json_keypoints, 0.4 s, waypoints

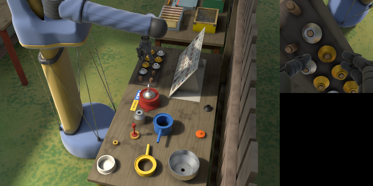R 524 112 60, 0 0 -100, -67 74 0, 81, tips 0 -52 177, 15 51 178, -15 51 178. Base. Camera 698 -1681 1507, -9 70 -71, 100 9 -4
{"arm": {"points": [523.7, 112.2, 180.4, 557.7, 74.8, 60.4, 490.3, 149.6, 60.3], "thumb": [0.0, -52.4, 176.6], "index": [15.2, 50.9, 177.9], "middle": [-15.2, 50.7, 177.9]}, "base": [0.0, 0.0, 0.000]}

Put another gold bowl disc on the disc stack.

{"arm": {"points": [522.4, 111.6, 160.6, 552.9, 78.2, 40.6, 492.5, 145.1, 40.5], "thumb": [0.0, -47.4, 176.6], "index": [15.2, 45.9, 177.9], "middle": [-15.2, 45.7, 177.9]}, "base": [-0.2, 0.1, 0.000]}
